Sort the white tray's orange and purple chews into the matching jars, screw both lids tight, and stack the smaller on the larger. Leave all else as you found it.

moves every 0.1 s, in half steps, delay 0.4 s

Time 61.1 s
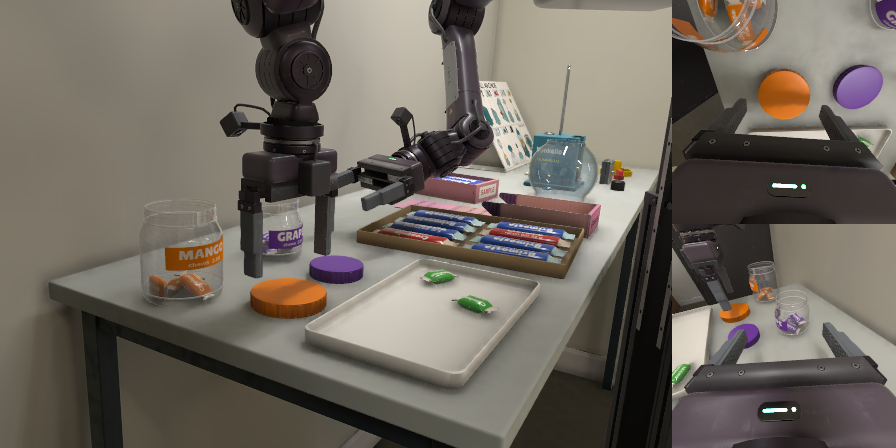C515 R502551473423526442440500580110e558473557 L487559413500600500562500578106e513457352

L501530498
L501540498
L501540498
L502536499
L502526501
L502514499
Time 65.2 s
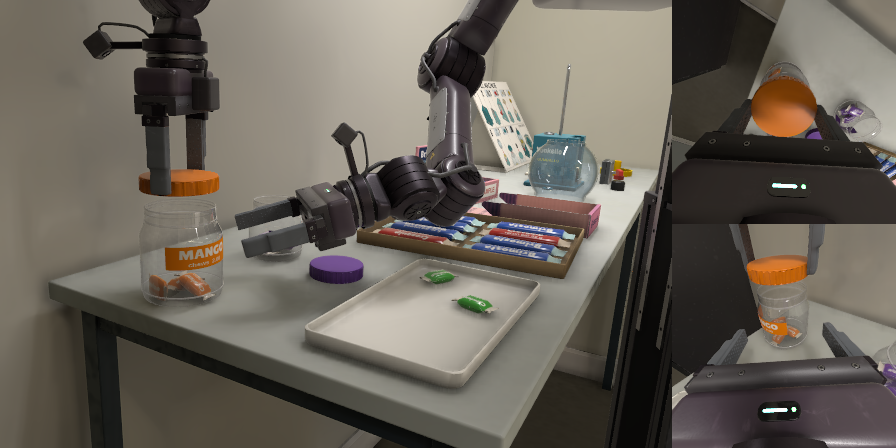C515 R472554422406526477476499597110e548502504 L455538418500600500516500599087e504442370

L504498501
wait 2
R486506496498500499500
R467514493
R451518491
R442518486
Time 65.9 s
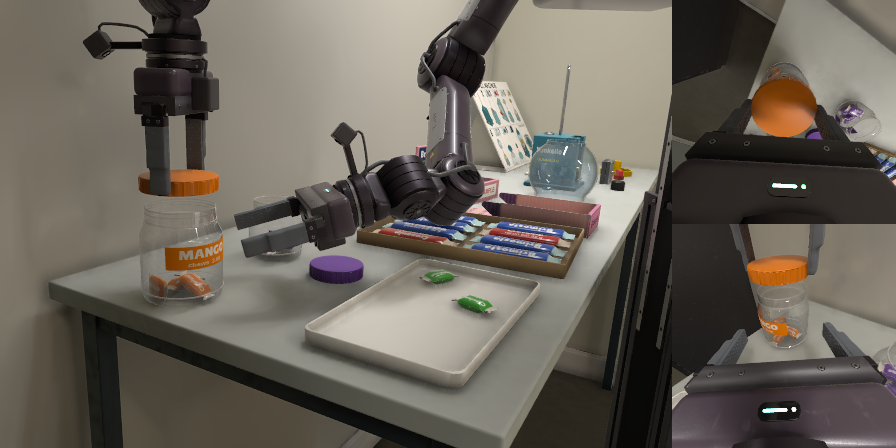C515 R471553422406526477476499597110e548502504 L455538418500600500516500599087e504442371

R444516487
R451512489
R461508491
R471502494
R486500498
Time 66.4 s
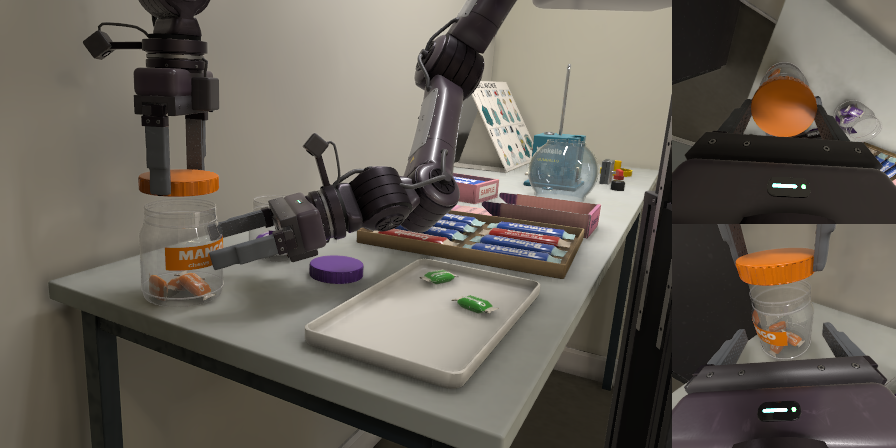C515 R461557420406526477476500597110e546501497 L455538418500600500516500599087e504442371

hold
R502498501
hold
hold
hold
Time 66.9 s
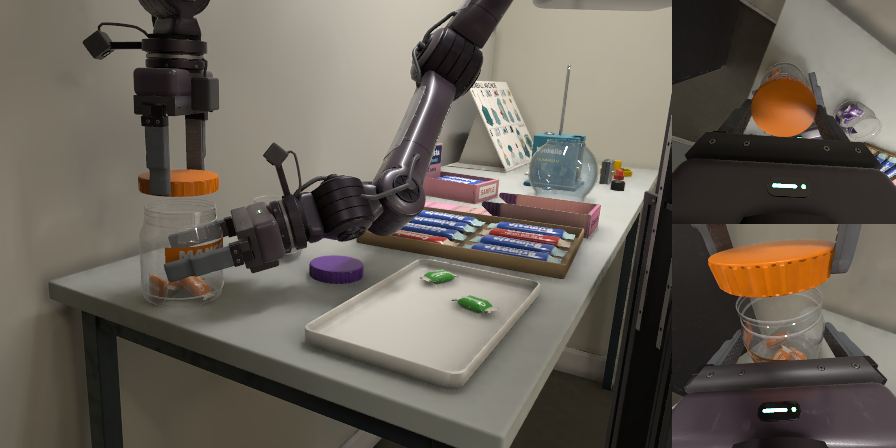C515 R451560417406526477476500597110e543500490 L455538418500600500516500599087e504442371

hold
R503498503
R503498505
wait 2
R502496501
hold
R502498501500500500474
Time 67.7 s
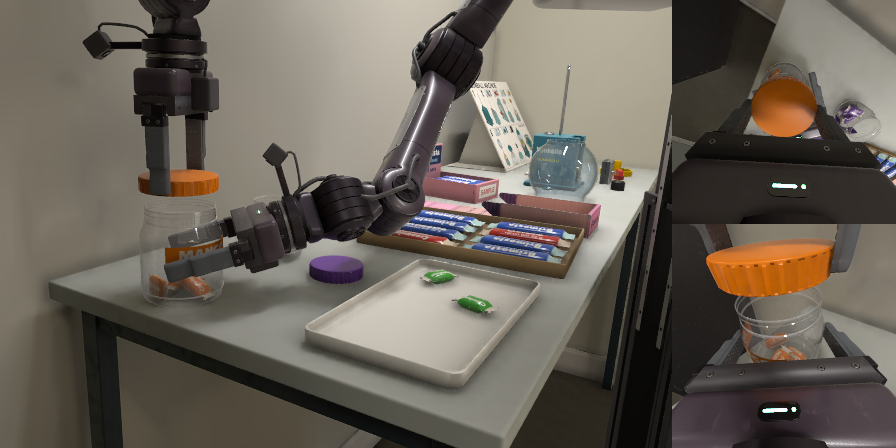C515 R451560418406526477476500597110e543500490 L455538418500600500516500599087e504442371

hold
hold
hold
hold
hold
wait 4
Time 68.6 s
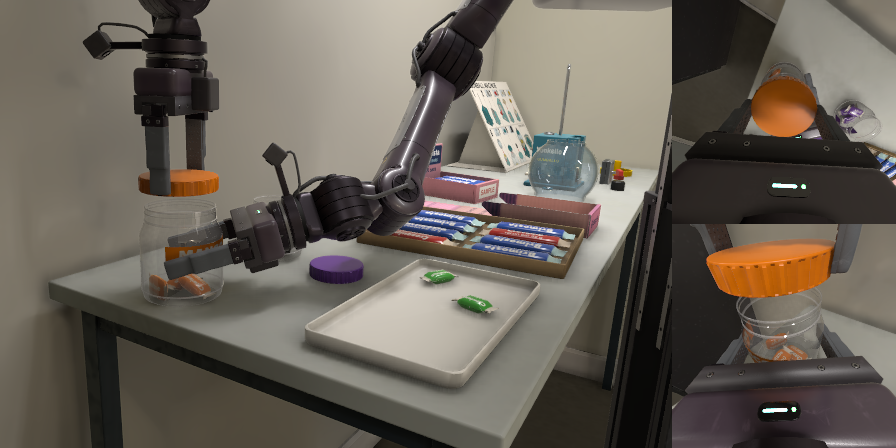C515 R451560417406526477476500597090e543500490 L455538418500600500516500599087e504442371

L505508504500500506500
L507518504503500511500
L508520502503500511500
L504516501501500511500
L499510502
L495502503
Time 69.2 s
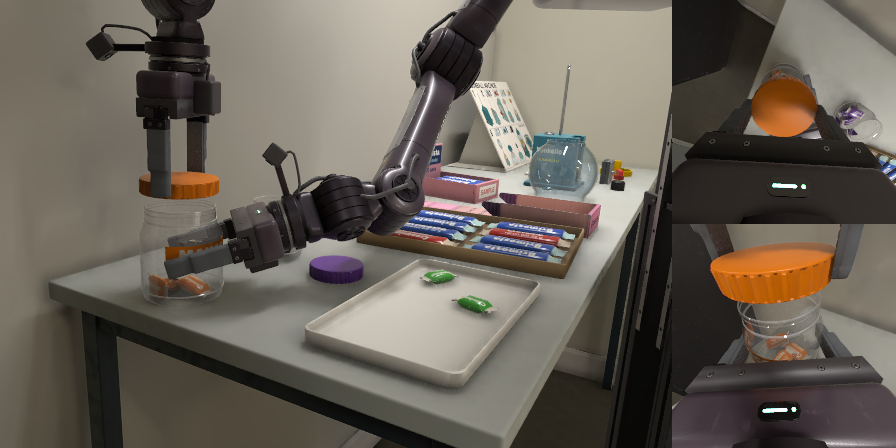C515 R451560417406526477476500597089e543500490 L455540419497600500516500599087e504442370

L497502503500500494500
L501506502497500487500
L503512503497500487500
L506514502
L506510500
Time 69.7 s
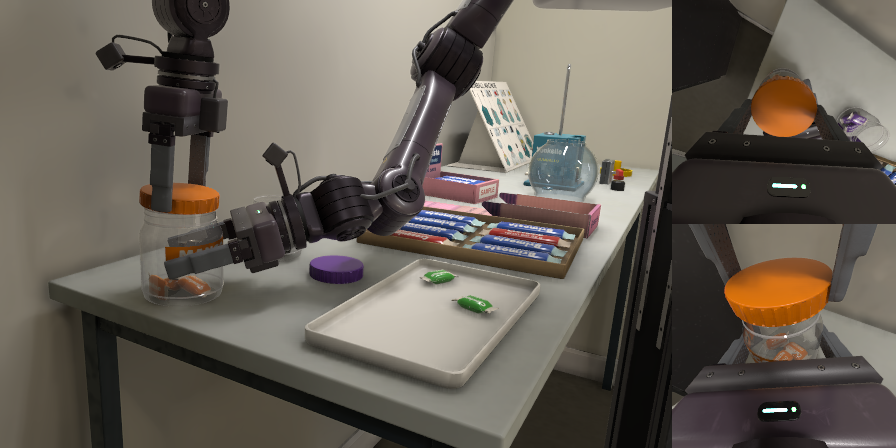C515 R451560417406526477476500597089e543500490 L454543419492600501516500599087e505444367

L504502499500500500500
hold
hold
L502502501500528500500
L502502501500558500500
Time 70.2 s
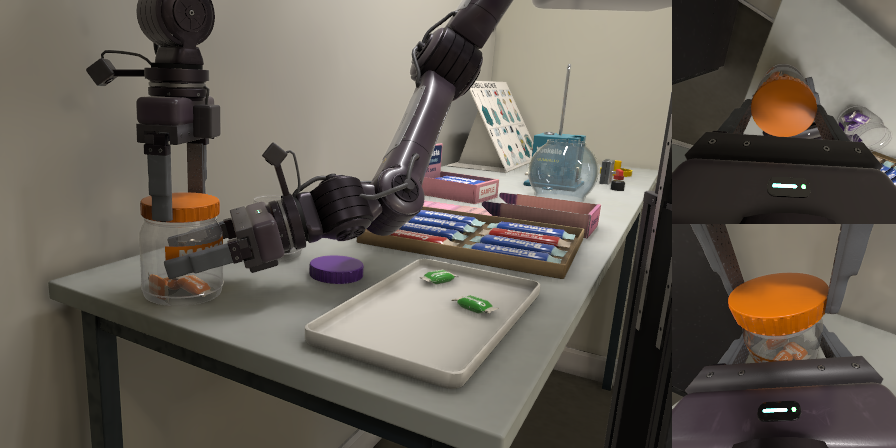C515 R451560418406526477476500597089e543500490 L455546419500600500516500599087e504446372

L502502501500582500500e496482515
L504502501500600500500
L504502501499608502500
L504502501499610502500e495474519
Re495496503 L502502501500610500500
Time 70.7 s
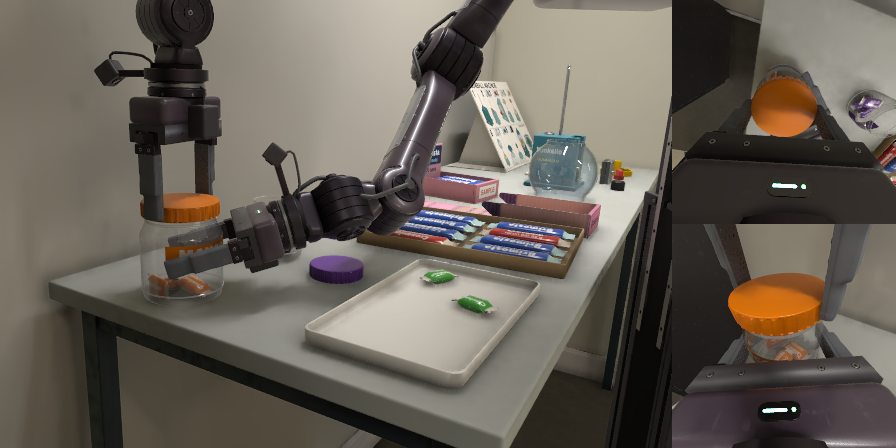C515 R451560418406526477477500597089e543500490 L455546419500600500543500590087e504445373

L501502502500610500500
L501502502499608502500e497498512
L501502502499608502500e500506506
L502502501499610502500e499508504
L502502501500610500500e502504509
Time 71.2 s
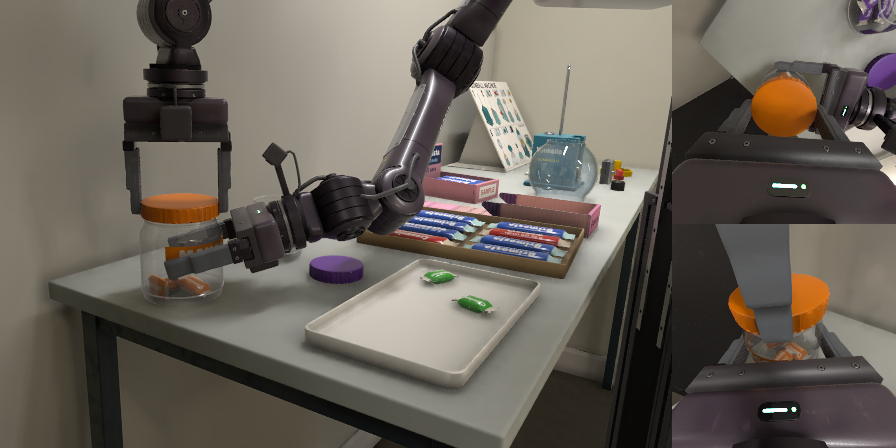C515 R451560417406526477476500597089e543499489 L455546418500600501599499512087e503438376

L502502501500610500500e500506508
L502502501499608502500e499508504
L502502501501608502500e498508501
Re498500501 L502502501502610501500e500504506
L501502502500610500500e499506510
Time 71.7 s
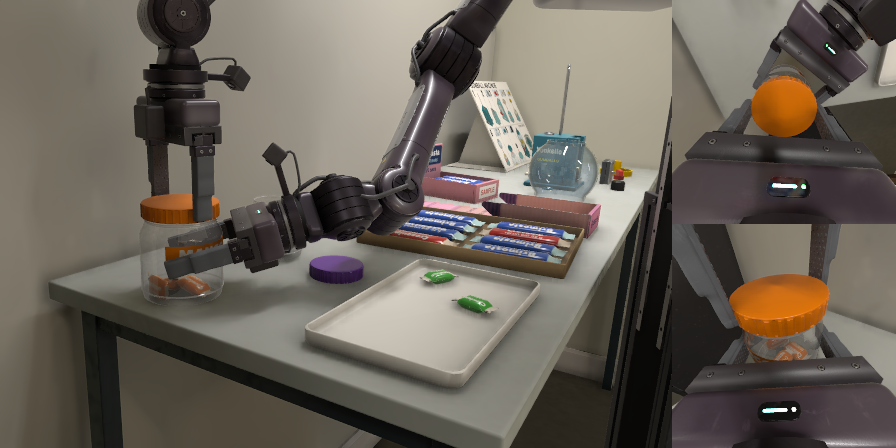C515 R451560417406526477476500597089e543499490 L455546419501600500561500421087e503437377

L501502502500608500500e502508507
L501502502502608501500e497508503
L503502503502608501500e497508503
R504496501 L503502503502604501500
L503502503500598500500e502502509
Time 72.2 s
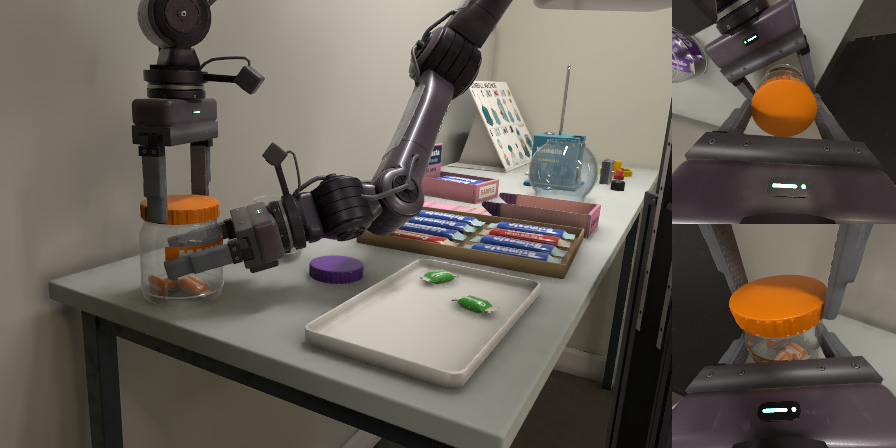C515 R451560417406526477476500597089e542499490 L455546419500600499464500407087e503437377

L501502502500588500500e500510506
L502502501500576500500
L502502501500560500500e503508505
L504502501500546500500
L504502501500534500500e499512504
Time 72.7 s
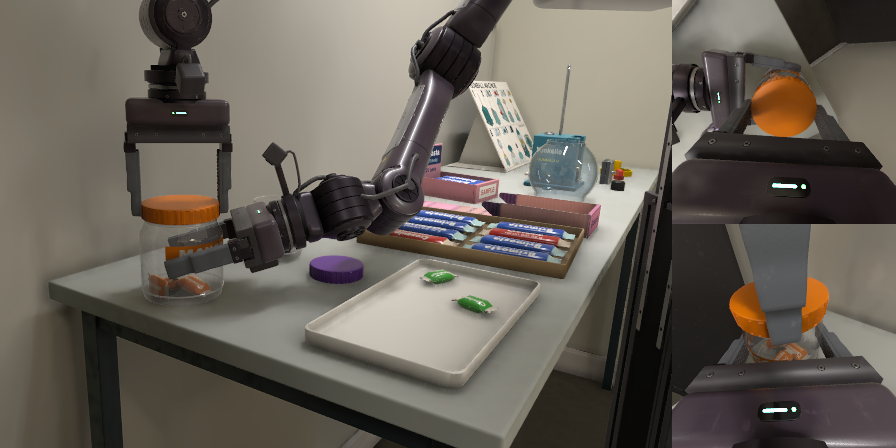C515 R451560418406526477476500597089e542499490 L455546419500600499403500476087e503436378

L504502501500526500500
L502502501500516500500
hold
hold
hold
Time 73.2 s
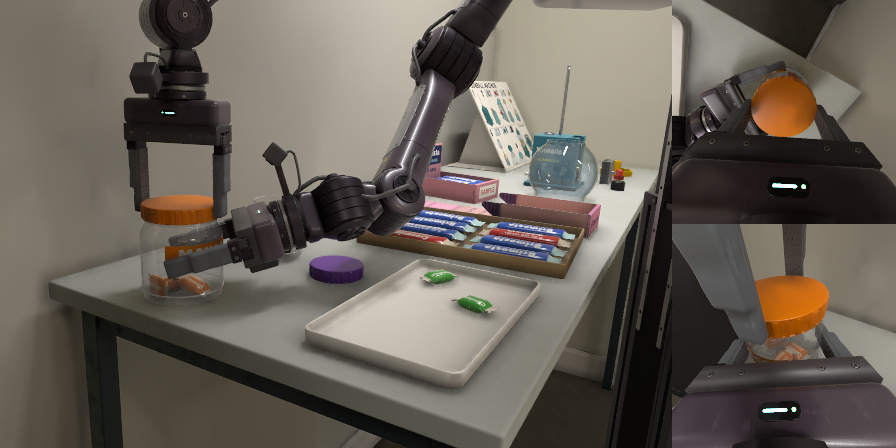C515 R451560418406526480479500598089e543499489 L455546419500600500402500519087e503437377

R503496497499488502521 L504502501500510500519
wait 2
L504502499
R501500504500494500500
hold
R514494504 L502484501500500500500
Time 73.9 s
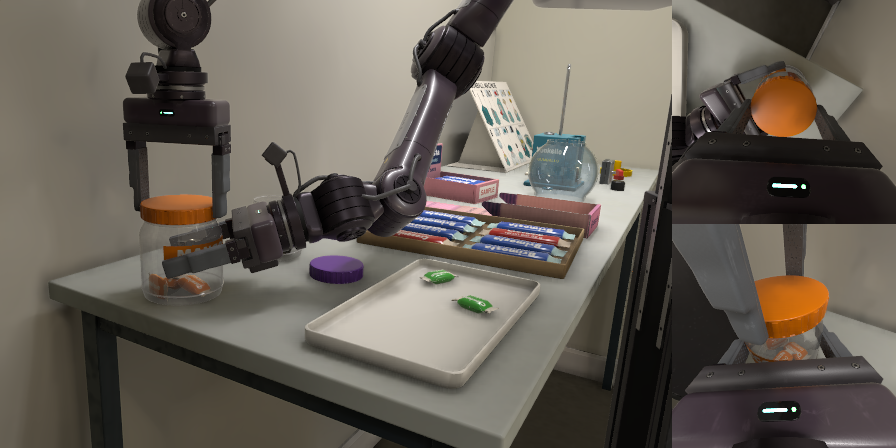C515 R451560417406526480479500598093e543499488 L454547419500600500402500521095e503437377

R535484508 L502462501500496500500
R560476514 L513452499500478500500
R580470520 L532460498500452500500
R589460524500496500500 L544474498498430499500
R584448527500490500500 L551488495498418499500
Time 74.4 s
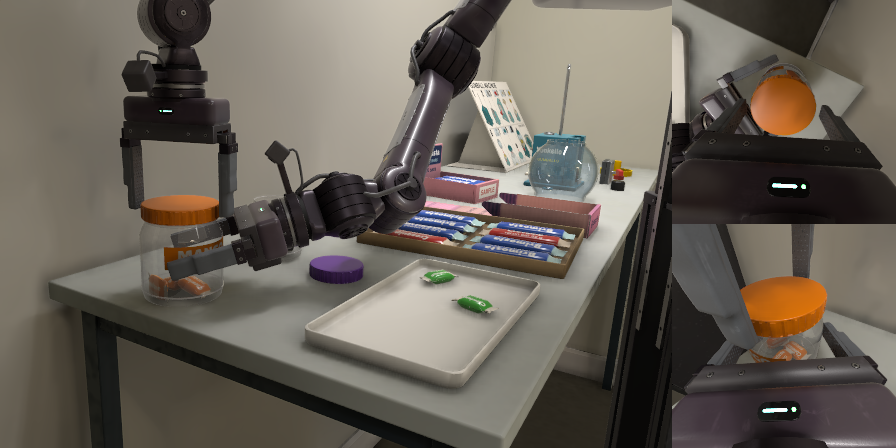C515 R453559418406526477476500597110e543499491 L454545419500600500403501524106e503437377

R572438534500484500500 L553498496500414500500
R562432540500478500500 L552500498500412500500
R557438551500474500500 L552500500500412500500
R550450566502472501500 L553500504500414500500e506518479
R545466579499472502500 L553500510500412500500
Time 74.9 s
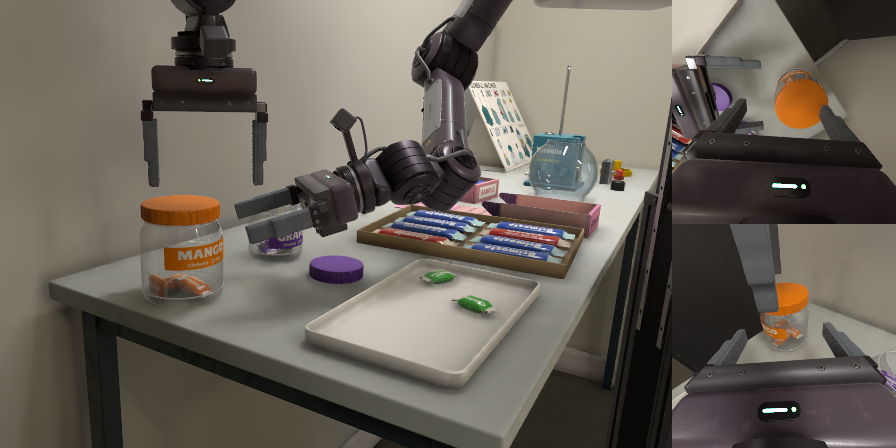C515 R474548424408527472471500596110e546500509 L464537418500600500405500468106e504434367

R536482587499472502500 L551500518500412500500
R528498593500472500500 L546504523500412500500
R522514593500472500500 L541512524500412500500
R513530589500472500500e523434554 L536520527500412500500e495514519
R504546582499472502500 L534524528500412500500e493512525
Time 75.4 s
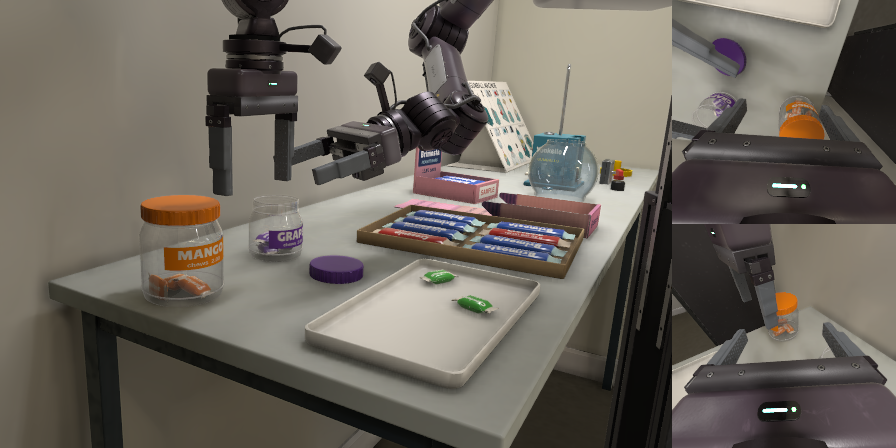C515 R488535441418528451449500586110e547486540 L478538419500600500460500408106e507440358

R494560573499472502500 L532526527500412500500e498530524
R489570561500474500500 L532530527500412500500e500538521
R487562546499478502500 L530532527500414500500e496524528
R491546533499484502500 L528532526500414500500e496522528
R495526519500490500500 L528530526500412500500e502532523
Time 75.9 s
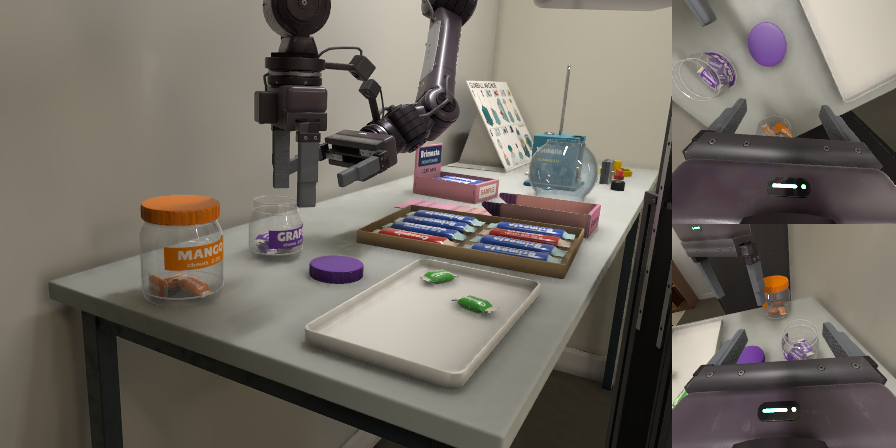C515 R491543466433527431428500569110e554467559 L488543427500600500541500409106e507445361

R500510506 L529532529502412501500e506542522
L528532528502412501500
L528532528500414500500
L525528523500428500500
L518520517500446500500
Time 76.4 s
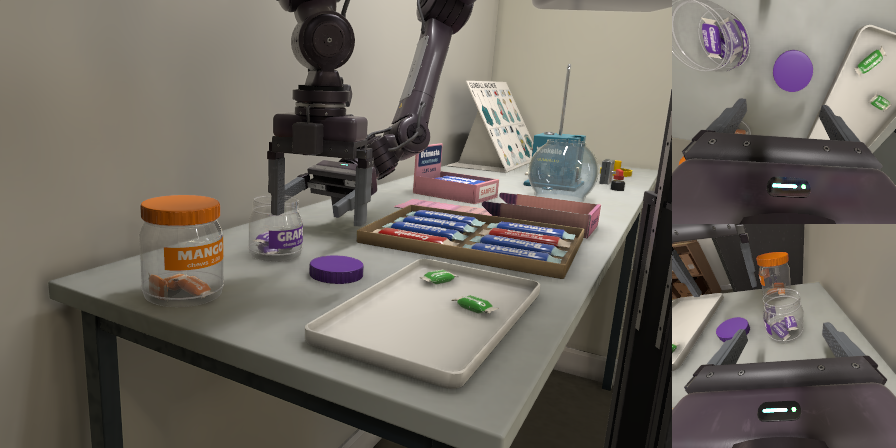C515 R488556476445526421418500557110e552470556 L495551435500600500595500469106e507454367

L511510507500466500500
L506502502
L502500499
hold
hold
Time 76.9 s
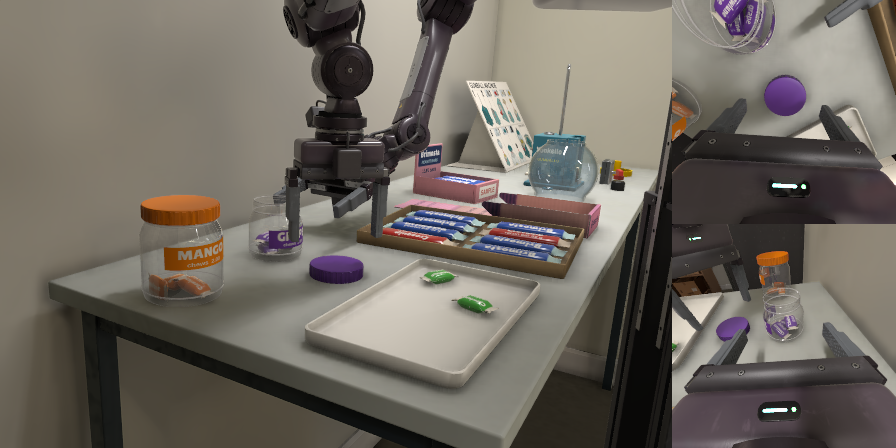C515 R489556476445526421418500557110e552470556 L501559442500600500594500534106e510465372

hold
hold
R502500494 L501498496
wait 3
R492506485 L502514499500500500483
R481512470499502502500 L503528497
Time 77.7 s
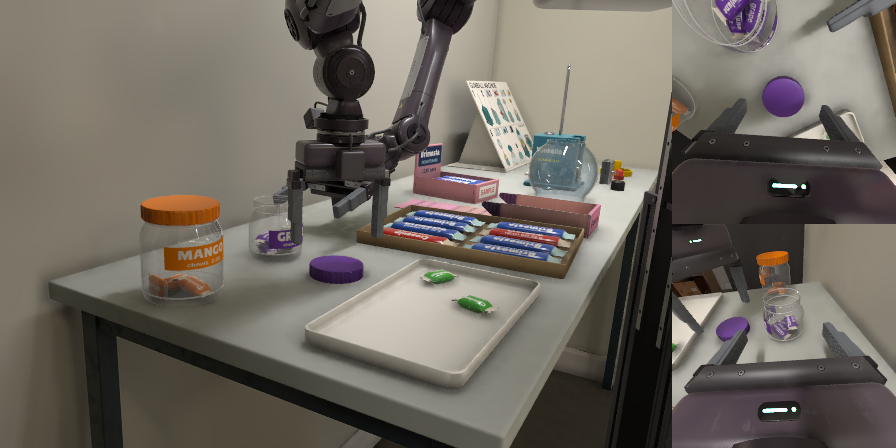C515 R488556476445526421418500557110e552470556 L501559442500600500593500536106e510466373

R471518455 L501538496
R467518447500500500500 L501542496
R467516447 L503538497
R471512455 L502526499
R477508463 L502512501501500502500
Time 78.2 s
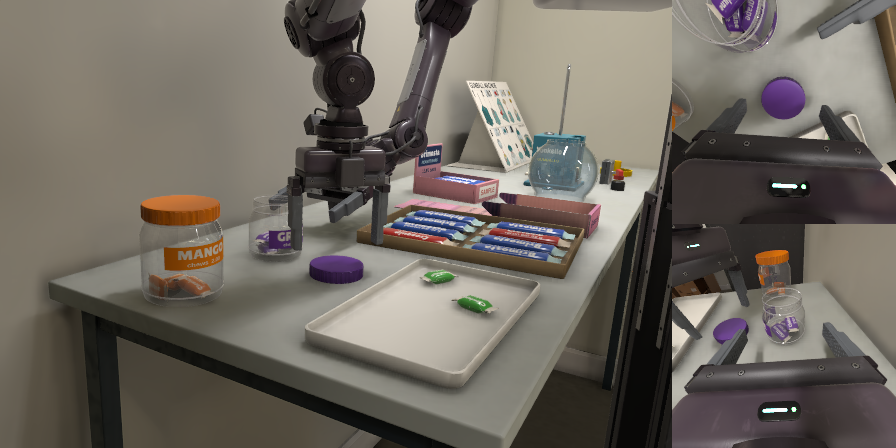C515 R486558473444526421418500558110e550472554 L501562441500600500593500536106e511467373

R483504471
R492500483
hold
hold
hold
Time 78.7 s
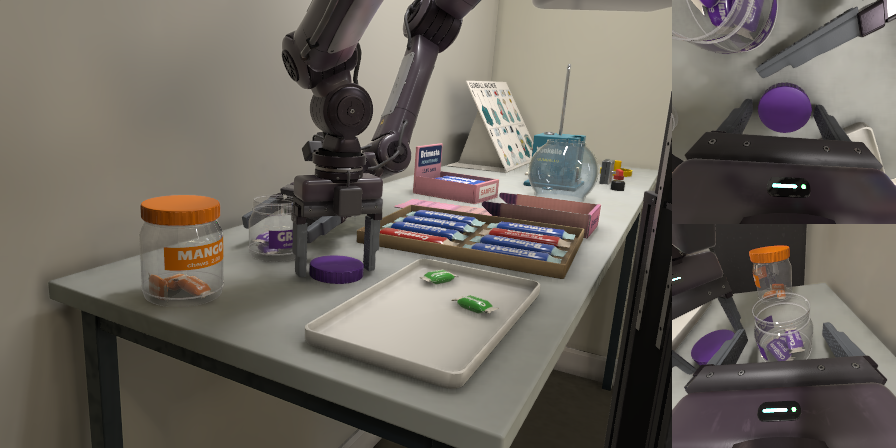C515 R478562460444526421418500558110e544479544 L501571441500600500593500536089e512471375

hold
R502498499500500500460 L502498499500500500477
hold
hold
hold
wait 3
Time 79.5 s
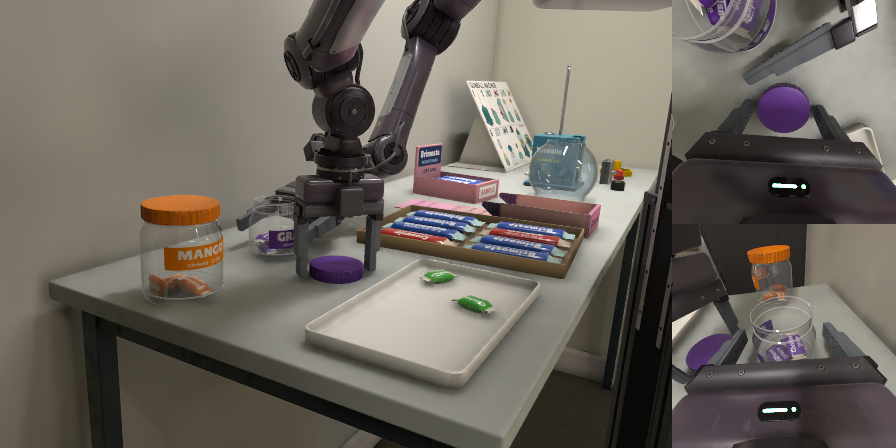C515 R476562458444526421418500558110e544480543 L501571441500600500593500536089e512471374

hold
L501496498
R501500498500500500494 L501474498
L501448498500498500500e488474492
L498424501500488500500e483462493
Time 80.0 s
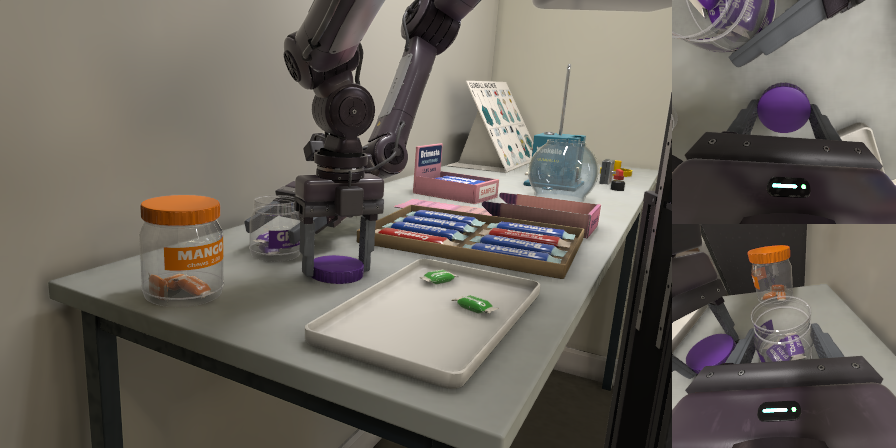C515 R476562458444526421418500558075e544480543 L501571441500600500593500536072e512471374

L495410503500478500500e475442499
L492408508500470500500e470424510
L484416514499464498500e471418521
L473434524499462498500e477428537
L461454535500464500500e483436545
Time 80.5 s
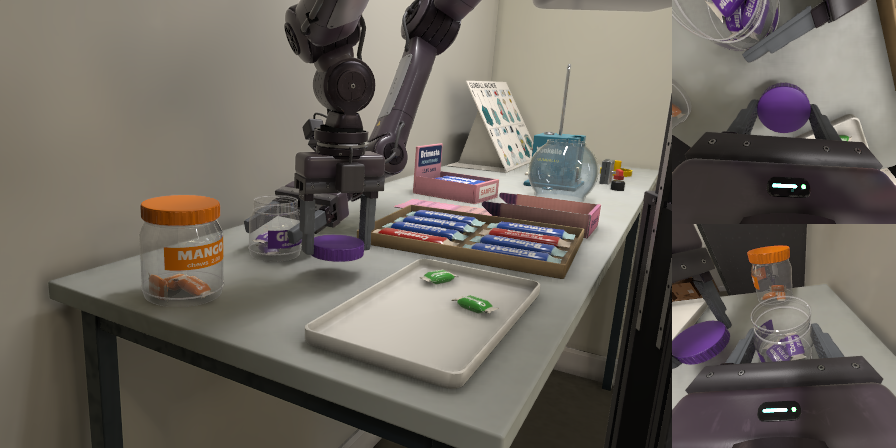C515 R476562458444526421418500558075e544480543 L501561442499600500592500539072e510466373

L447472548500464500500e491460562
L440488554500464500500e499486570
L440502554502464501500
L446514547501466502500
L464520532501472502500
